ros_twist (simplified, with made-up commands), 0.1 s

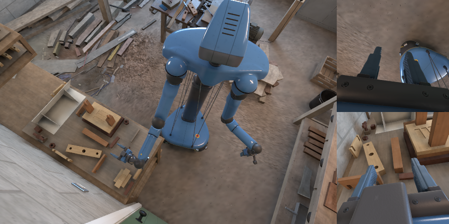R 579 -526 980, -27 -93 -26, -96 28 1, 72. L 320 501 796, 1 0 -100, 24 -97 0, 45. Base. Camera 806 -142 2443, -39 -5 -92, -24 97 5

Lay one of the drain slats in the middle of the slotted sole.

right_twist: {linear: {x: -0.045, y: -0.050, z: -0.066}, angular: {x: 0.48, y: 0.46, z: 0.01}}
right_gripper: {position: 0.052}
left_twist: {linear: {x: 0.000, y: 0.000, z: 0.000}, angular: {x: 0.00, y: 0.00, z: 0.00}}
left_gripper: {position: 0.045}
cmd_vel: {linear: {x: 0.000, y: 0.000}, angular: {z: 0.00}}
